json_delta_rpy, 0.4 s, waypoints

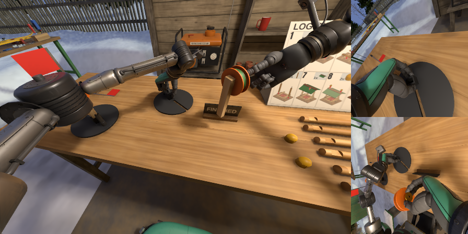R 527 -90 196, -57 82 -10, 50 24 -83, 18, tips 14 31 123, 23 65 125, 5 64 124, -10 43 56, -22 42 51. L 665 149 30, 0 -1 -100, -58 -81 0, 21, tips 14 -27 124, 24 -62 125, 7 -63 126, -10 -41 57, -21 -41 52. Base. Head 11 30. Camera 216 18 355, 67 17 -72, 19 -98 -6

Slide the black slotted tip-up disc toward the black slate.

{"right": {"position": {"x": -0.4, "y": -0.1, "z": 0.4}, "grip": 0.04, "thumb": {"thumb_x": 2.0, "thumb_y": 24.0, "thumb_z": -9.0}, "index": {"index_x": -3.0, "index_y": -17.0, "index_z": -6.0}, "middle": {"middle_x": 0.1, "middle_y": -11.2, "middle_z": -5.1}, "ring": {"ring_x": -0.1, "ring_y": 0.3, "ring_z": -0.2}, "little": {"little_x": 0.5, "little_y": -0.5, "little_z": 0.7}}, "left": {"position": {"x": -32.3, "y": -6.2, "z": 0.1}, "rotation": {"roll": 0.1, "pitch": 0.2, "yaw": 27.3}, "grip": 0.05, "thumb": {"thumb_x": 4.0, "thumb_y": -23.9, "thumb_z": -8.2}, "index": {"index_x": -2.2, "index_y": 9.8, "index_z": -3.3}, "middle": {"middle_x": -0.7, "middle_y": 12.0, "middle_z": -5.2}, "ring": {"ring_x": -1.0, "ring_y": -1.9, "ring_z": -0.8}, "little": {"little_x": 0.4, "little_y": 0.0, "little_z": 0.0}}, "head": {"pan": -0.1, "tilt": 0.0}}
